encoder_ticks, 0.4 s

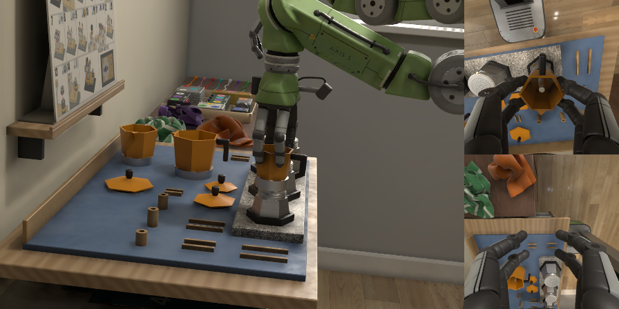R joints 35 -18 87 46 114 155 -102, 418 -432 1082, 0 1 -100, -100 -1 0, 45, tips 19 -30 147, 18 31 146, -18 30 147, -18 -30 146. L joints -9 -35 59 89 119 149 28, 377 149 981, -1 0 -100, 18 98 0, 42, tips 19 29 146, 18 -29 146, -18 -27 146, -18 28 146. Torso joints 837. Base. Camera 343 1446 1329, 8 -96 -26, -99 -10 8
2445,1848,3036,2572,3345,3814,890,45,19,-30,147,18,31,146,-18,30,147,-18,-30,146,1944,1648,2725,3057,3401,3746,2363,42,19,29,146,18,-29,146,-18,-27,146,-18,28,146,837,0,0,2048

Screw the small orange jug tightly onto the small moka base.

2445,1848,3036,2573,3345,3814,890,45,19,-31,147,18,30,146,-18,31,147,-18,-30,146,1943,1665,2686,3067,3425,3718,2387,27,18,2,136,18,11,127,-17,11,129,-17,-11,129,837,0,0,2048
